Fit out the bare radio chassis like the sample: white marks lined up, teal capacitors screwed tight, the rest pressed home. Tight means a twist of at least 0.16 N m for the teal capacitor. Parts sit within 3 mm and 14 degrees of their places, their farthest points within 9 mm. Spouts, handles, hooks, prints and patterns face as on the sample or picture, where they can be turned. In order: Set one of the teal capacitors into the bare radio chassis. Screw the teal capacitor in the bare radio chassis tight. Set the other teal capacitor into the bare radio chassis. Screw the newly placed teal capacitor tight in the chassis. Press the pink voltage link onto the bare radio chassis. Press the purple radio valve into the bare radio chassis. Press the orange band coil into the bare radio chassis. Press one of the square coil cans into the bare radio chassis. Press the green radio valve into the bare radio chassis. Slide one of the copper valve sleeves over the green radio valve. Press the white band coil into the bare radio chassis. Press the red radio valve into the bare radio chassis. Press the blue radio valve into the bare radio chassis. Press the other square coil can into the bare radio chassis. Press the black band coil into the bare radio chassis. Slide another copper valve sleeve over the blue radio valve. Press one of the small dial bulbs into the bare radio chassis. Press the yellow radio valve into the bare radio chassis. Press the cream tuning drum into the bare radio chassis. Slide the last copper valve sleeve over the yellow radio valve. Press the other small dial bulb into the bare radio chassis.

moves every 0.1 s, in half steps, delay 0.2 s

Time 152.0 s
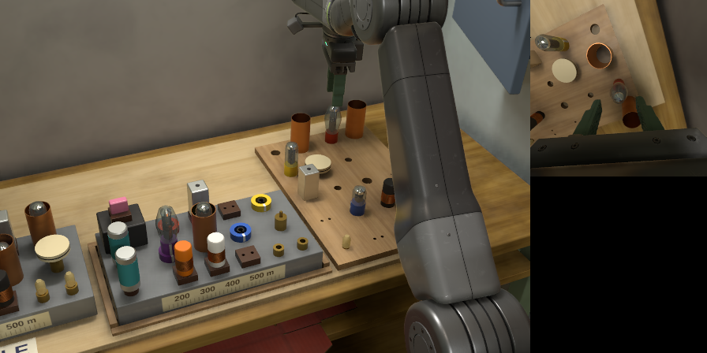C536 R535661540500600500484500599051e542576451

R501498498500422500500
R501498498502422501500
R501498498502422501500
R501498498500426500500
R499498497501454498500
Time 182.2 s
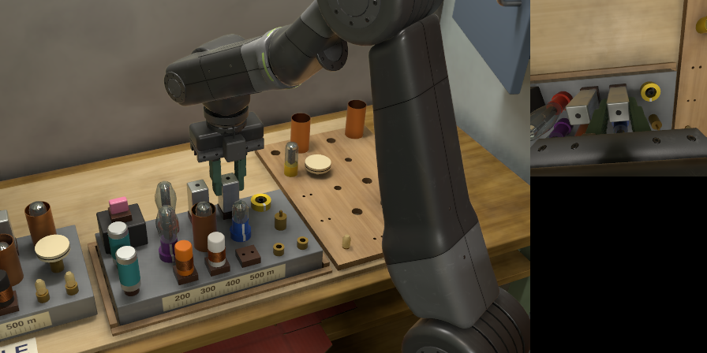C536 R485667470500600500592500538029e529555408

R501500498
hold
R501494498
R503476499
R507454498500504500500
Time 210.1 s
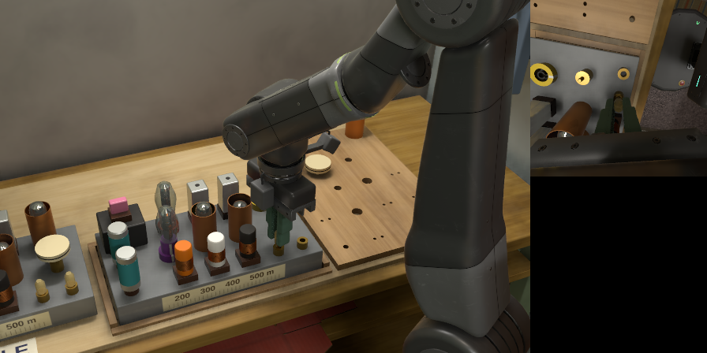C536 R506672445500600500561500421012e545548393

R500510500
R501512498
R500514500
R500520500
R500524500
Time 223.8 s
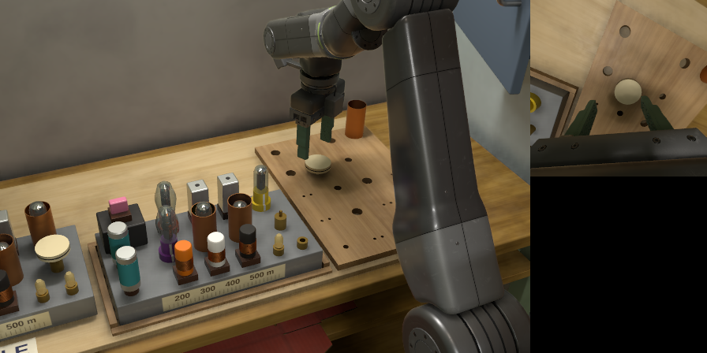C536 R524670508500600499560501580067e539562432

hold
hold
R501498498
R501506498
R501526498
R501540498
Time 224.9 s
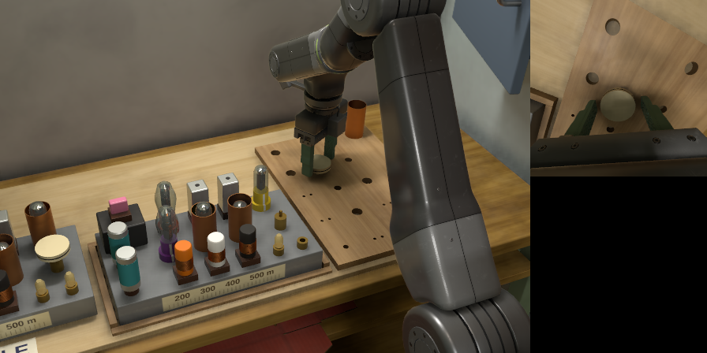C536 R526683512500600500561500580067e538568440

R501498498500500500460
R501498498500500500490
R501498498500500500490
R501498498500500500490
hold
hold
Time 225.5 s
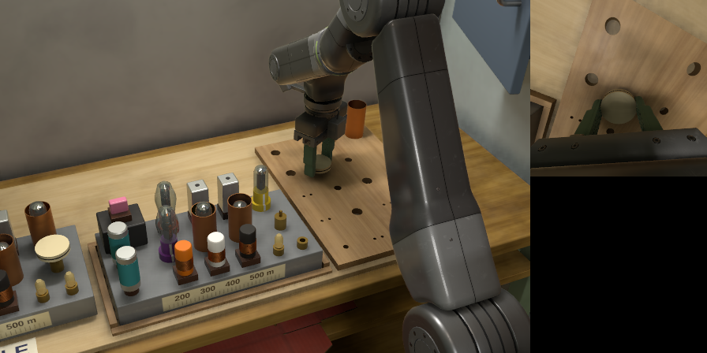C536 R527684512500600500561500580049e537568440

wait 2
R499482496
R495466488
R488450465
R478444441
R474446423
R470456415
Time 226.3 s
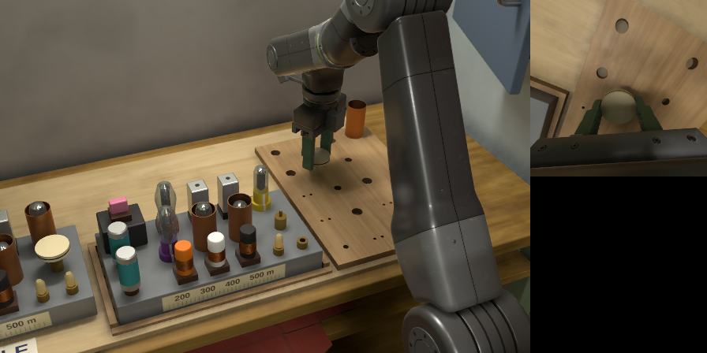C536 R525676507500600500561500580049e538564435

R467464410
R466468408
R466468408
R468470408
R468476408
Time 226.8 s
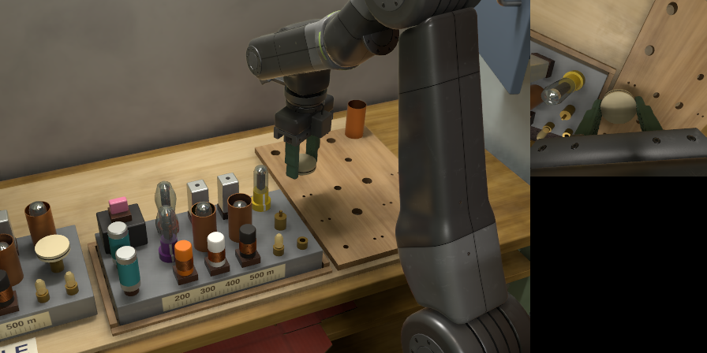C536 R516666484500600500561499579049e540554414

R469486411
R475506432
R484524457
R493524481
R500514494
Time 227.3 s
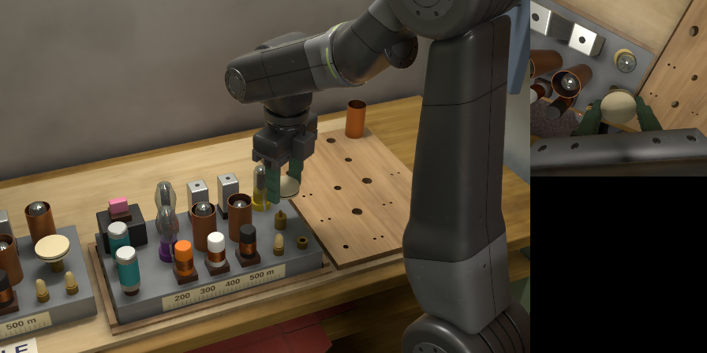C536 R508663462500600500561499579049e544549398

hold
hold
R500500500
hold
hold
hold
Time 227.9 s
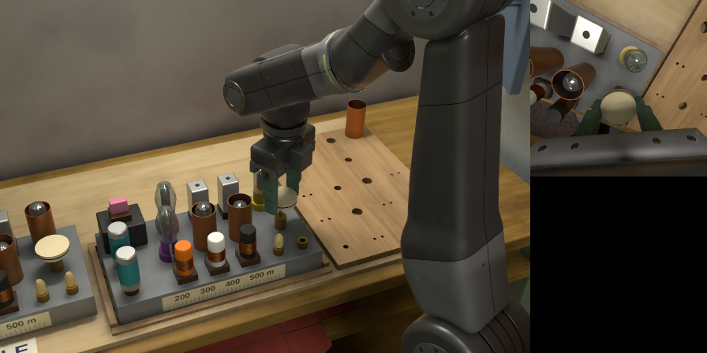C536 R508666461500600500561500580049e543549399

hold
R500502500
R500506500
R502510501
R503510499
R501510498
R501510498
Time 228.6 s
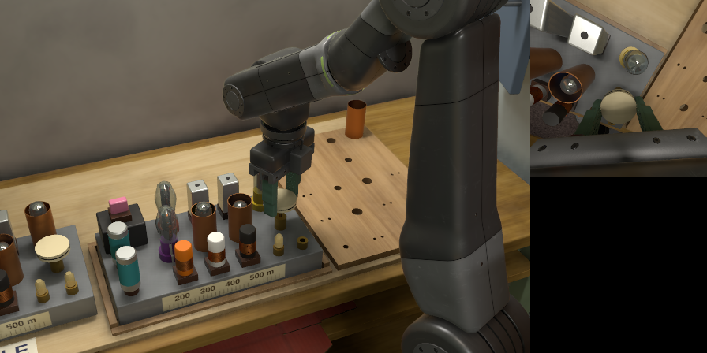C536 R507668461500600500561500580049e542549400

R503512499
R503512499
R501510498
R501510498
R501514498
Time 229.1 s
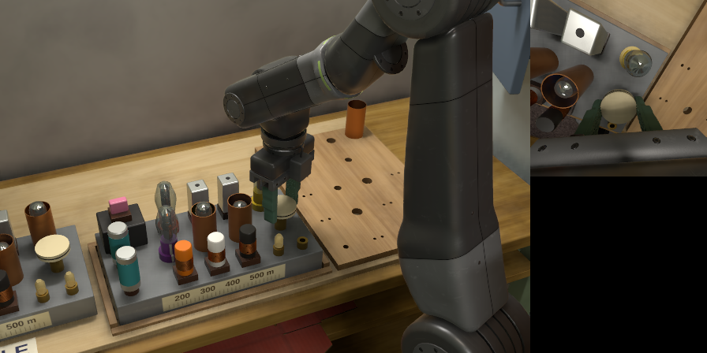C536 R507671461500600500561500580049e541550401

R501520498
R503524499
R503530499
R503534499
R503538499
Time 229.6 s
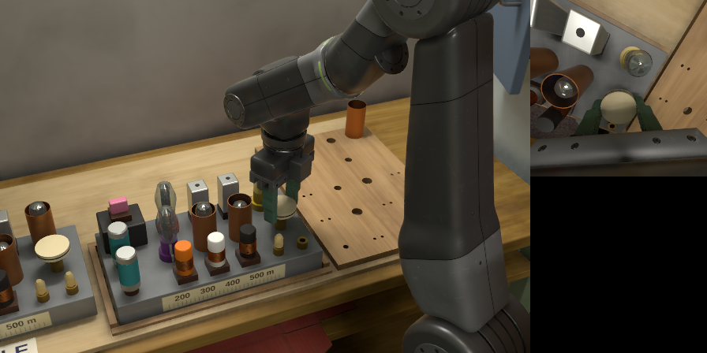C536 R507671461500600500561500580049e540550402

R500500500
hold
hold
hold
hold
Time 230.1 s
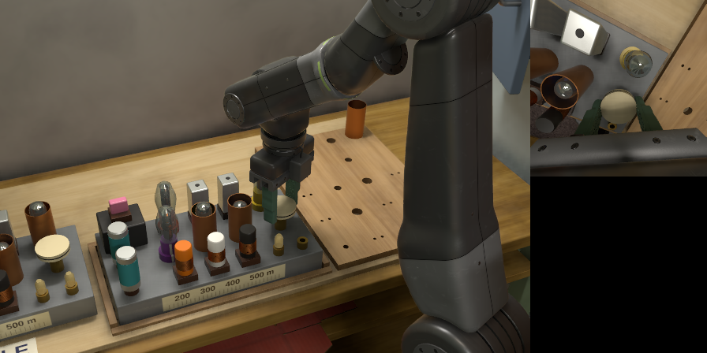C536 R507671461500600500561500580049e541550401

hold
R503500499500500500511
hold
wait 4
R500488500
R500468500
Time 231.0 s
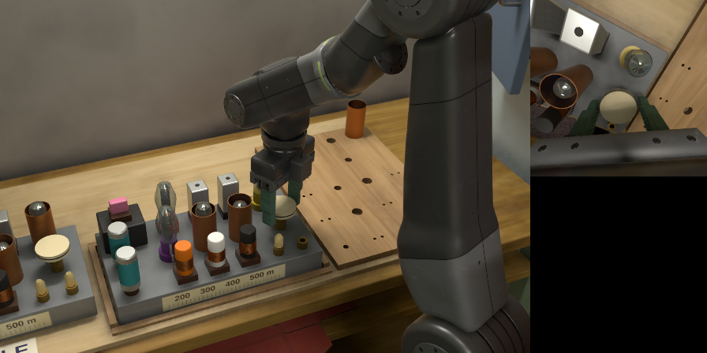C536 R508671461500600500561500580060e541550401

R508454515
R522452543
R535464571500500500497
R544484589
R548498596
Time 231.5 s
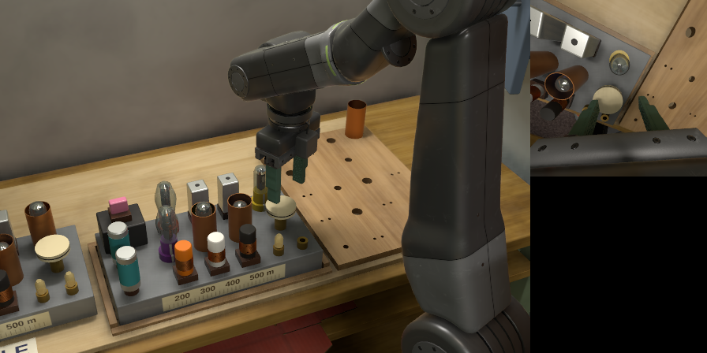C536 R510662467500600500561500580060e544549400

R547500598
R546500596
R546500596
R548500596
R548500596
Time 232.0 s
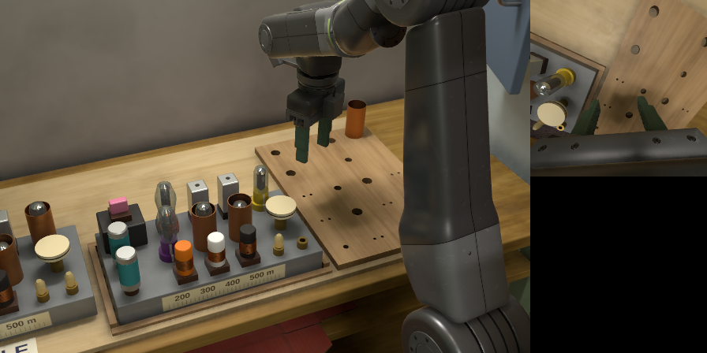C536 R523661494500600499561501580057e543554415

R546500594
R546500594
R546500594
R546500596
R544500593
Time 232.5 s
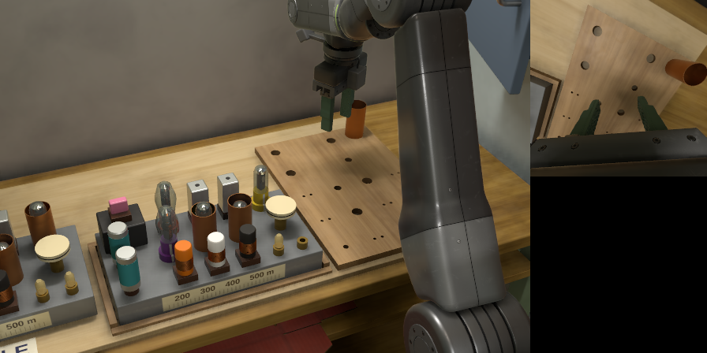C536 R534661517500600499561501580057e544563434

R545500591
R538504579
R528514559
R517514534
hold
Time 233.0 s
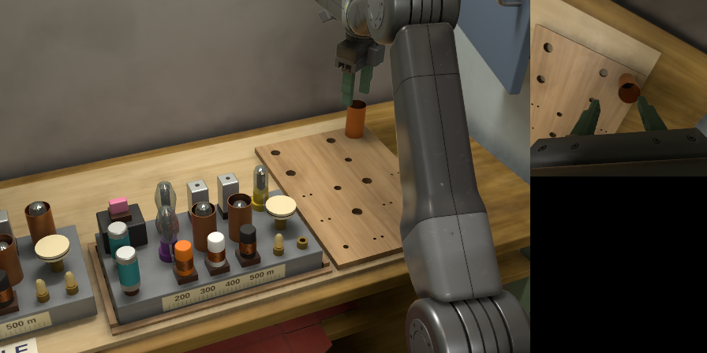C536 R547662544500600499561501580057e547577454

hold
R499498497
hold
R499510497
R499528497
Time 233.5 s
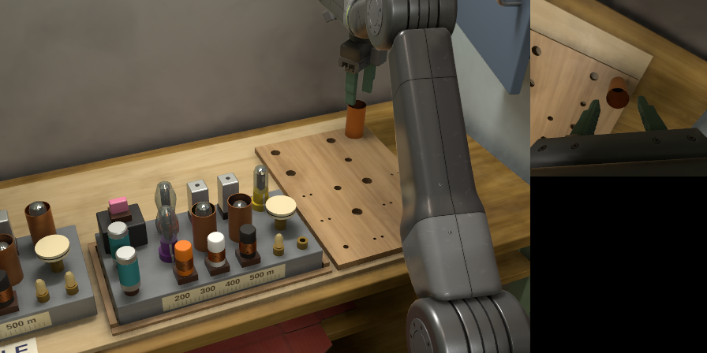C536 R548664547500600500561500580057e548581457

R499540497
R499540497
R499528497500500500460
R499514497500500500460
R499504497502500501460
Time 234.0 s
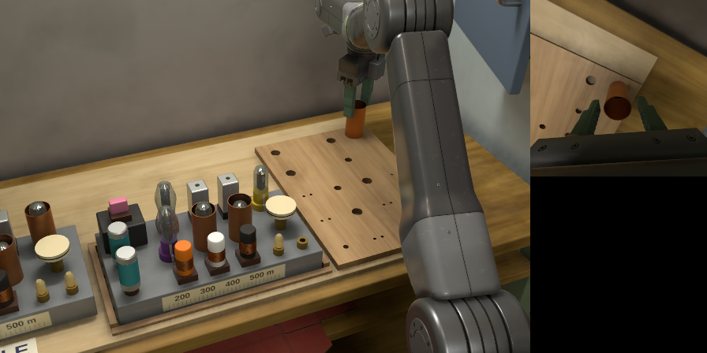C536 R548672547500600500561500580057e547583459

R499500496502500501460
R501498496500500500490
R501498498500500500490
R500498500500500500490
R499498497
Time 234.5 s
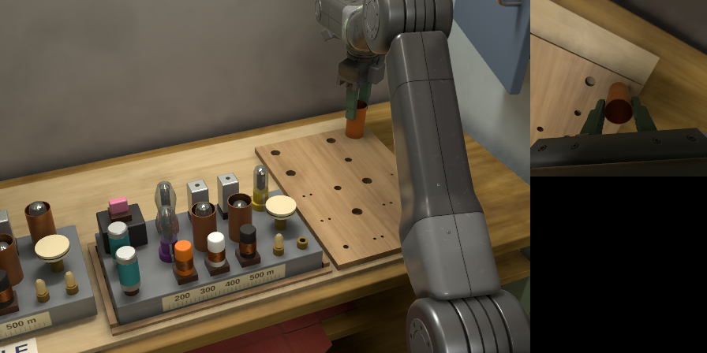C536 R548674547500600500561500580039e547583460

hold
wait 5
R497498497
hold
hold
hold
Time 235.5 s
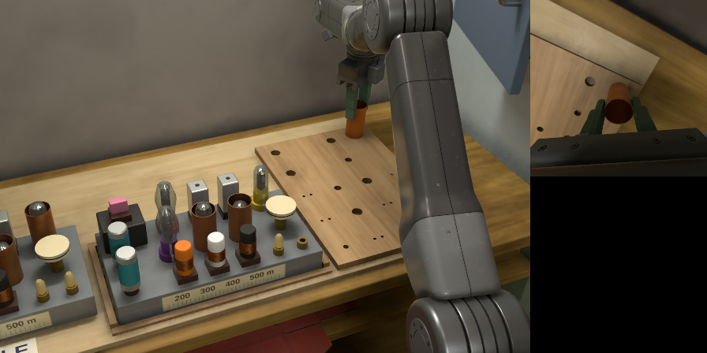C536 R548674547500600500561500580039e547583460

R498478493
R491458487
R479438466
R465430445
R452430431
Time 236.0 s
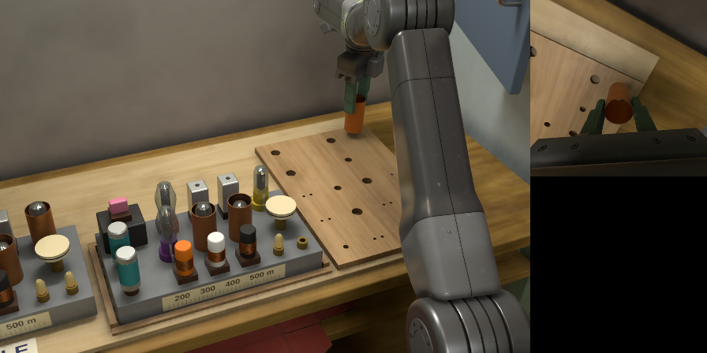C536 R547668545500600500561500580039e547581458

R448438423
R445446420
R446448418
R446450418
R446450418
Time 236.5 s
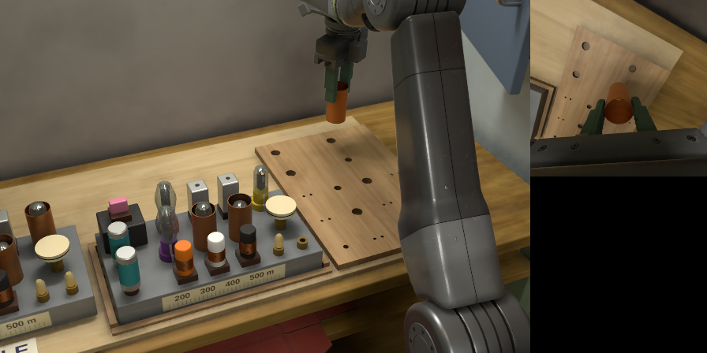C536 R534652526500600500561500580039e544566440

R444452418
R444452418
R446452418
R446452418
R446454418
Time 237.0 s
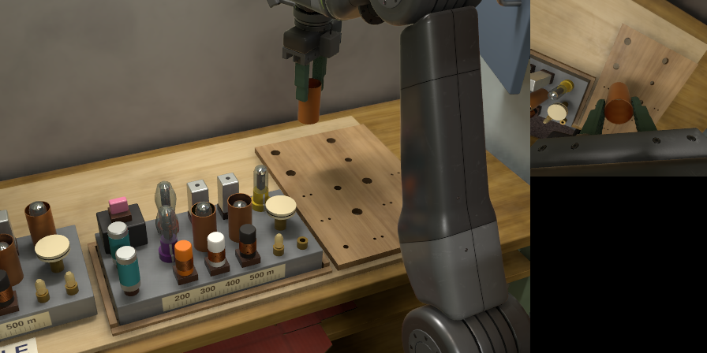C536 R518639504500600500561500580039e542556420

R444460416
R442480415
R446506418
R460546440
R476582463
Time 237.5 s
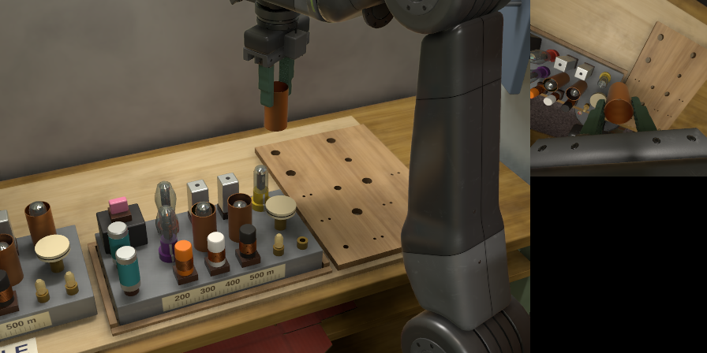C536 R503631482500600500561500580039e544550403

R490602484
R499602496
R502588501
R502568501
R501540498
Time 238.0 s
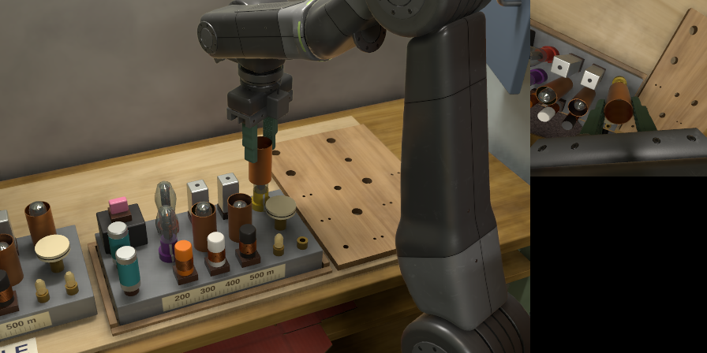C536 R498651475500600500561500580039e540551404

R501516498
R503502499
hold
hold
R501498498
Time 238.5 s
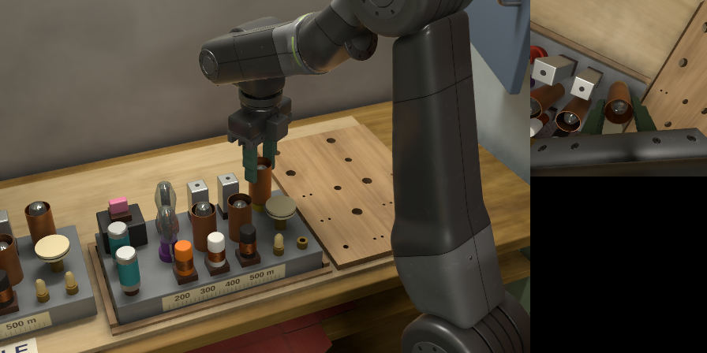C536 R498662475500600500561500580039e536553408

hold
R501500498
R503504499500502500500
R503508499500512500500
R503508499500520500500
R501510498500524500500
R501510498500528500500
R501510498500530500500
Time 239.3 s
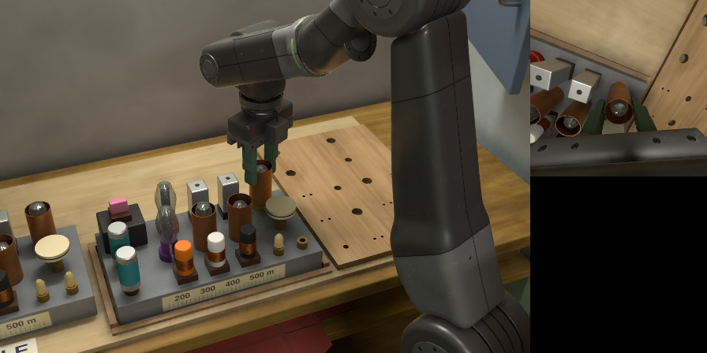C536 R499663475500600500567500575039e536553408

R501512498500522500500
R501514498
R501516498
R501516498
R501516498
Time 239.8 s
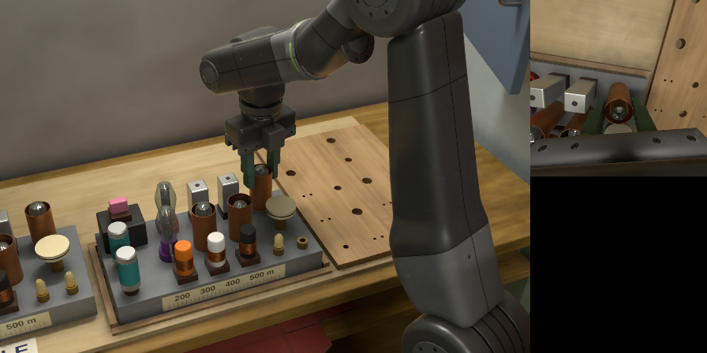C536 R499666476500600500580499560039e535553409

R501520498
R501526498500500500500
R501530498
R500500500
hold
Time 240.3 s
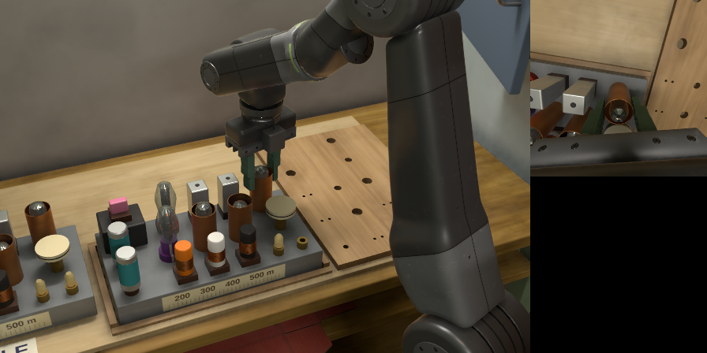C536 R499666476500600500580500560039e534554410

hold
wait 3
R501498498
hold
hold
hold
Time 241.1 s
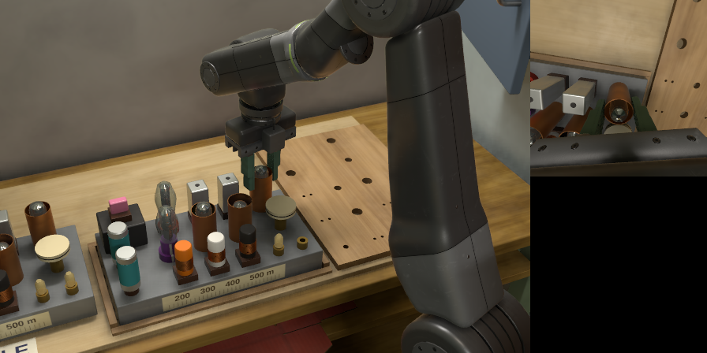C536 R499666476500600500580500560039e535554410

R500500500500500500511
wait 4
R503498499
R503494499
R501478496
R501458496
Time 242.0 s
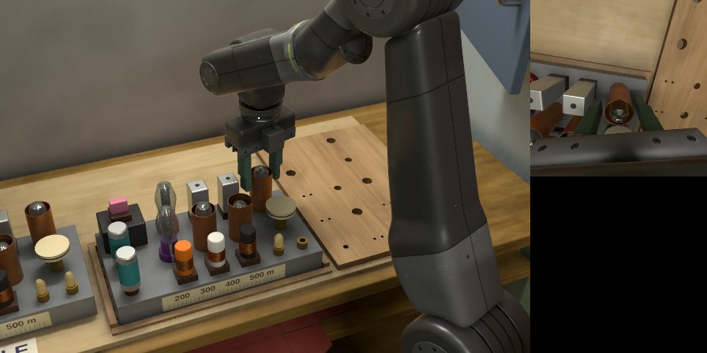C536 R499667476500600500580500560050e534554410

R507430498501504503500
R520416498503510503500
R551426499507516504500
R580454498507520504480
R597488498509524505500
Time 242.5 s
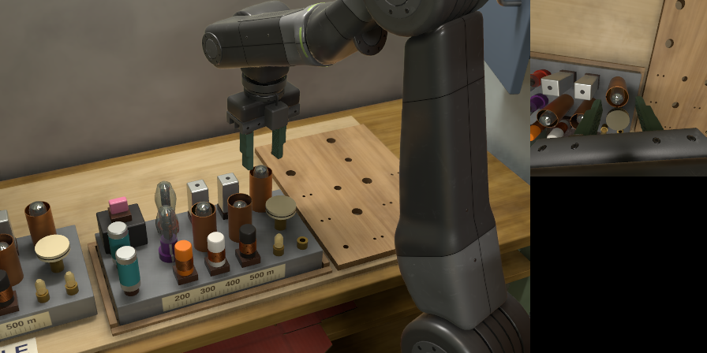C536 R500653476499600501582500557050e541550403

R601516500511526505500
R601532500511526504500
R599538499511528504500
R597540498513530504500
R599540499514530502500
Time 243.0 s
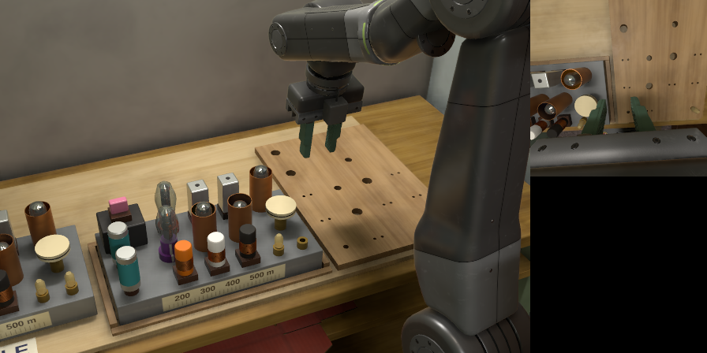C536 R525651475495599511593501537030e553547393

R599540499515530500500
R597542498515530500500
R596542500513528500500
R598542501513528500500
R596542500511524499500
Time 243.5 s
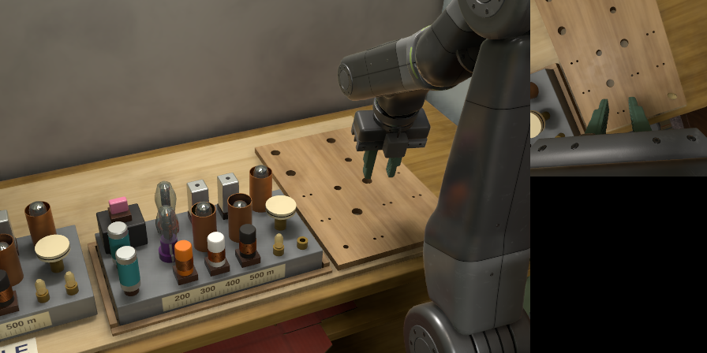C536 R551662475497597524599500510030e558546390

R592540499509520499500
R575532500507516498500
R554524500505512497500
R529512501
hold
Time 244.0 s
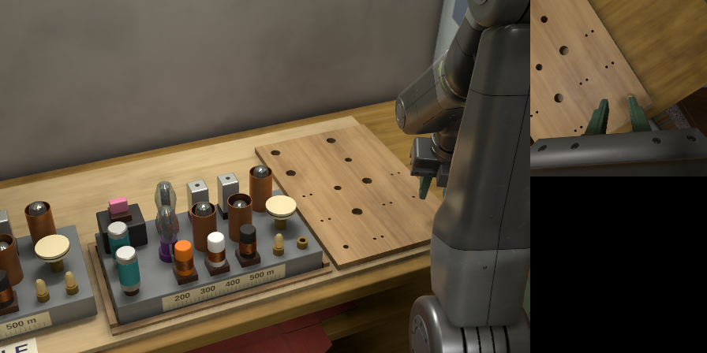C536 R576673475503595533599501490030e561547398

hold
hold
hold
hold
R499500502
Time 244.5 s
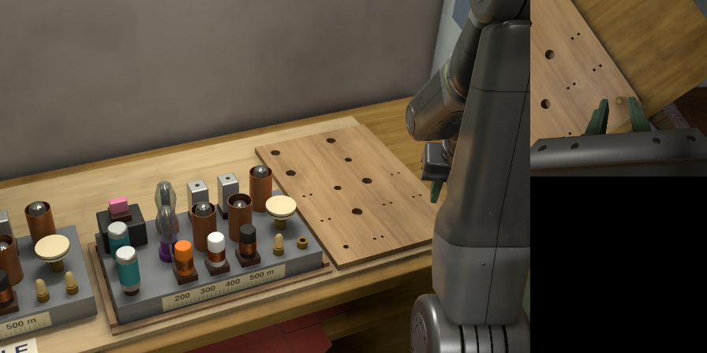C536 R579674475504594534599500487030e561547400

hold
hold
hold
R499520497
R499540497
R500544500
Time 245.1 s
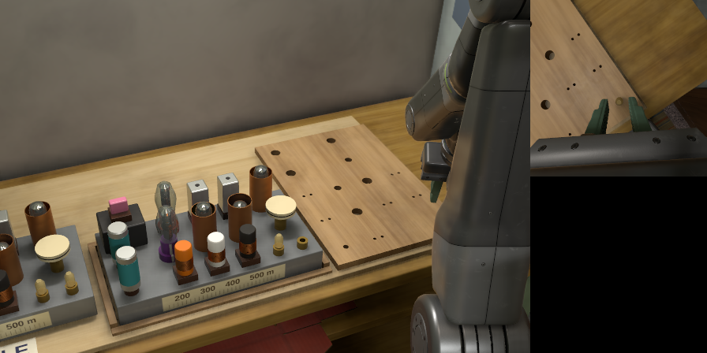C536 R579675476504594534599500487030e561548400

R499536502502500501471
R500524500
hold
hold
hold
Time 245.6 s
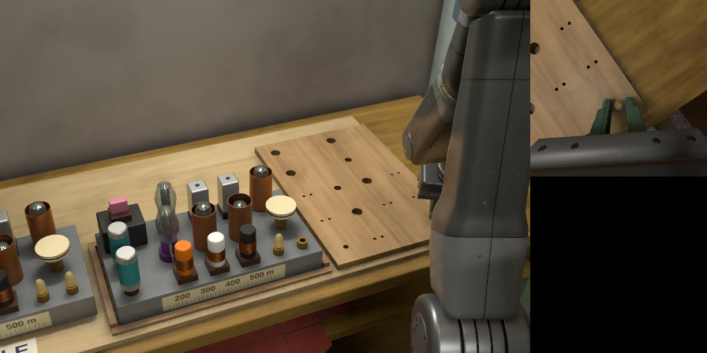C536 R579684476504594534599500487014e561550410

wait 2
R498484499
R497466497
R482446490500498500500
R462434482500494500500
R434440471500492500500
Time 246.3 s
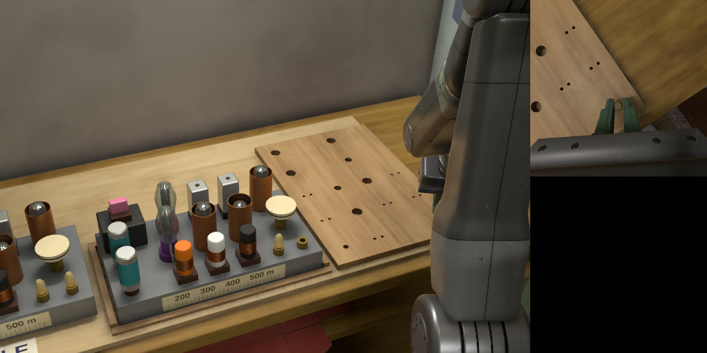C536 R579679475504594534599500487012e561549406

R413454463500490500500
R402470459500488500500
R398480458499486502500
R396488457499486502500
R397490456499486502500
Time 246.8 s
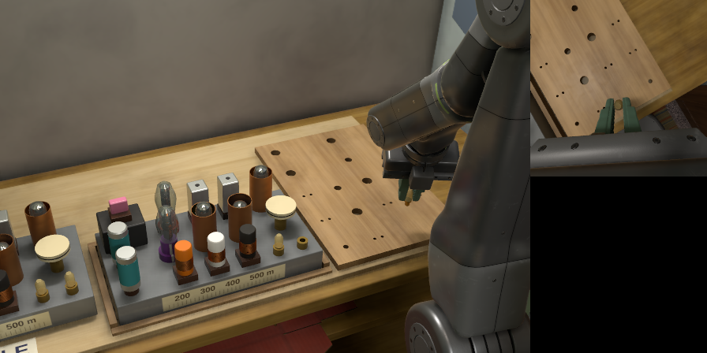C536 R558667467502594535600499496012e560546384

R394490457499486502500
R395492455497488501500
R396496457497488501500
R402504459499490502500
R422522468499492502500
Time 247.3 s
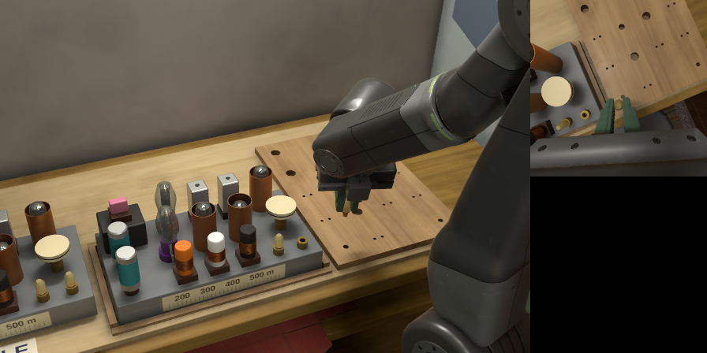C536 R531663455498594535600499508012e563545377

R448536480499494502500
R476530490
R492516498
R500506500
hold
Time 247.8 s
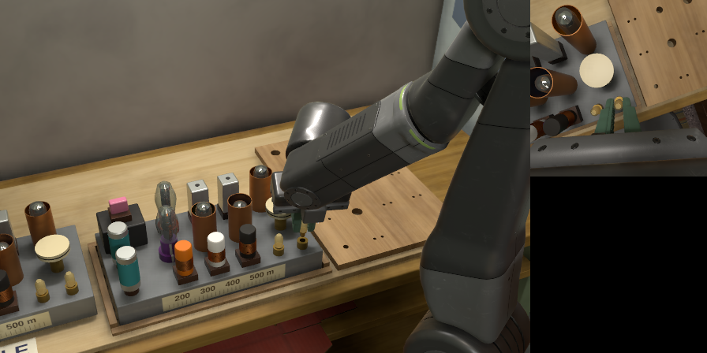C536 R516669449496594534599500513012e557546382

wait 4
R502500501
hold
hold
hold
R500502500
R501504498
R501506498
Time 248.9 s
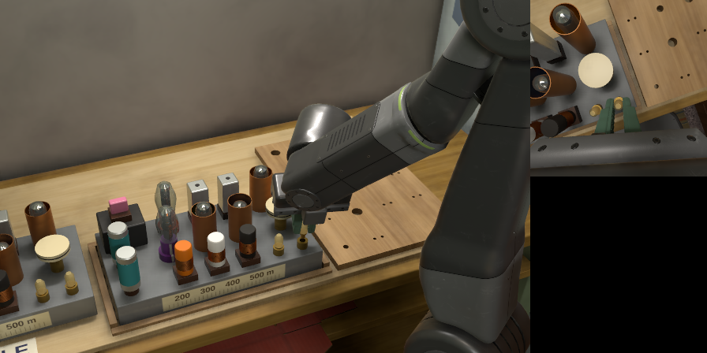C536 R516670449495594534599500513012e557546383

R500508500
R500510500
R500512500
R500512500
R501512498
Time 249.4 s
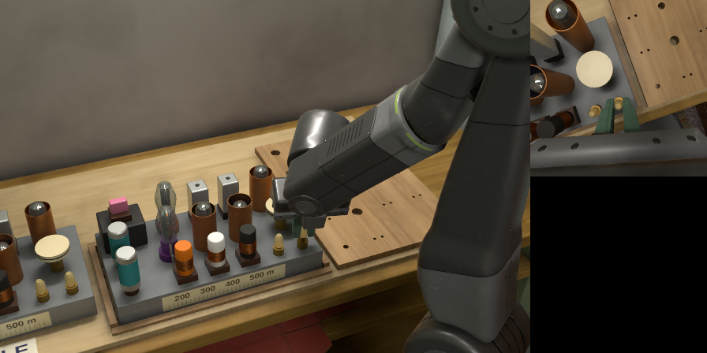C536 R516671449495594534599500513012e555546384

R503512499
R501512498
R501516498
R501520498
R500524500
